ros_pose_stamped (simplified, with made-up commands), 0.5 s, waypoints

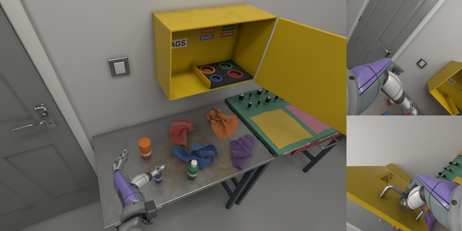R 448 -521 401, 29 96 0, 96 -29 0, 0, tips 15 47 122, 20 53 126, 4 48 123, -12 49 120. L 555 249 370, 70 -67 -26, -69 -72 0, 96, tips 15 12 123, 21 -106 124, 4 -106 125, -13 -107 122. Base. Camera 268 280 824, 66 -27 -70, -36 -93 2
right_pose: {position: {x: 0.4483, y: -0.5213, z: 0.4009}, orientation: {x: -0.567, y: -0.423, z: -0.566, w: 0.423}}
right_gripper: {position: 0.0000}
right_thumb: {thumb_x: 0.0147, thumb_y: 0.0472, thumb_z: 0.1216}
right_index: {index_x: 0.0200, index_y: 0.0534, index_z: 0.1264}
right_middle: {middle_x: 0.0041, middle_y: 0.0484, middle_z: 0.1232}
right_ring: {ring_x: -0.0121, ring_y: 0.0492, ring_z: 0.1200}
left_pose: {position: {x: 0.5548, y: 0.2494, z: 0.3703}, orientation: {x: 0.738, y: -0.296, z: 0.563, w: 0.225}}
left_gripper: {position: 0.0960}
left_thumb: {thumb_x: 0.0151, thumb_y: 0.0120, thumb_z: 0.1231}
left_index: {index_x: 0.0211, index_y: -0.1057, index_z: 0.1242}
left_middle: {middle_x: 0.0040, middle_y: -0.1062, middle_z: 0.1253}
left_ring: {ring_x: -0.0125, ring_y: -0.1069, ring_z: 0.1215}
base: {forward: 0.0000, left: 0.0000, turn_left: 0.000}

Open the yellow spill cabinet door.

right_pose: {position: {x: 0.4512, y: -0.5341, z: 0.4009}, orientation: {x: -0.570, y: -0.420, z: -0.569, w: 0.419}}
right_thumb: {thumb_x: 0.0195, thumb_y: 0.0662, thumb_z: 0.1117}
right_index: {index_x: 0.0195, index_y: 0.0324, index_z: 0.1173}
right_middle: {middle_x: 0.0042, middle_y: 0.0449, middle_z: 0.1215}
right_ring: {ring_x: -0.0121, ring_y: 0.0490, ring_z: 0.1199}
left_pose: {position: {x: 0.5539, y: 0.2491, z: 0.3708}, orientation: {x: 0.738, y: -0.296, z: 0.563, w: 0.225}}
base: {forward: 0.0002, left: 0.0000, turn_left: 0.000}
